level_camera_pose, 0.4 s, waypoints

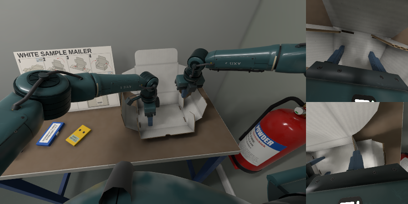R 150 414 472, -4 97 22, 99 1 15, 0. L -17 491 397, 0 100 0, -12 0 99, 74. Base. Head -11 45. Camera 1305, 0 70 71, 100 0 0
R538604368496597522599501515000 L496623349500600500488500599074 B500500500 E500500

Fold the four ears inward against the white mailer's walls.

R538606368496598521599500515000 L496617348500600500488500599092
